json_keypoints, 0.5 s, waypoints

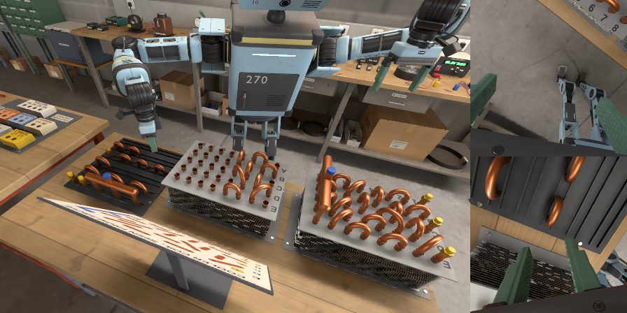R 381 -462 170, 1 1 -100, -97 -24 -1, 36. L 409 332 440, 0 0 -100, 0 -100 0, 110. Base. Camera 1027 -200 705, -74 6 -67, 4 100 5
{"right": {"points": [380.1, -463.0, 289.9, 408.1, -455.0, 170.2, 353.4, -468.7, 169.7]}, "left": {"points": [409.6, 331.3, 559.9, 409.4, 266.5, 439.8, 409.3, 396.5, 440.1]}, "base": [0.0, 0.0, 0.000]}

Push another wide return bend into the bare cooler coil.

{"right": {"points": [346.5, -656.6, 252.2, 373.9, -666.0, 132.3, 320.7, -647.1, 132.0]}, "base": [-0.1, -0.1, 0.000]}
